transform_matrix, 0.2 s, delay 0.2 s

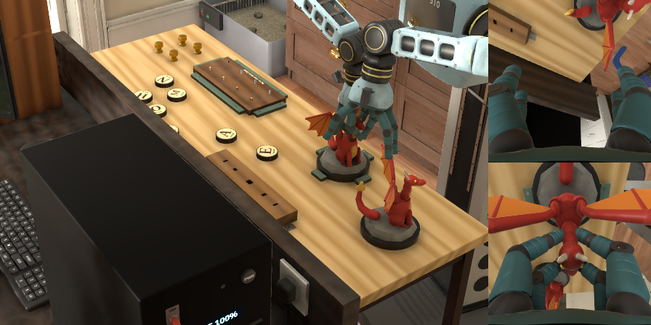R 286 26 888, -5 5 -100, -98 -19 4, 8, tips 18 -12 129, 19 13 130, -19 4 130, -19 -4 130. L 395 236 1017, 21 12 -97, -66 75 -5, 112, tips 18 66 131, 19 -66 131, -19 -66 131, -19 66 131. Base. Camera 1100 1446 1931, -29 -77 -57, -94 35 -1
right matrix: 0.188 -0.981 -0.048 0.286 -0.981 -0.190 0.046 0.026 -0.055 0.039 -0.998 0.888; gripper: 0.008; thumb: 0.018 -0.012 0.129; index: 0.019 0.013 0.130; middle: -0.019 0.004 0.130; ring: -0.019 -0.004 0.130
left matrix: -0.724 -0.658 0.206 0.395 -0.648 0.752 0.120 0.236 -0.234 -0.047 -0.971 1.017; gripper: 0.112; thumb: 0.018 0.066 0.131; index: 0.019 -0.066 0.131; middle: -0.019 -0.066 0.131; ring: -0.019 0.066 0.131
base: 0.000 0.000 0.000

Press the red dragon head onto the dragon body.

right matrix: 0.189 -0.981 -0.052 0.286 -0.980 -0.191 0.045 0.026 -0.054 0.042 -0.998 0.880; gripper: 0.000; thumb: 0.018 0.019 0.108; index: 0.019 -0.034 0.085; middle: -0.019 -0.041 0.083; ring: -0.019 0.040 0.083
left matrix: -0.724 -0.658 0.206 0.396 -0.648 0.752 0.120 0.236 -0.234 -0.046 -0.971 1.017
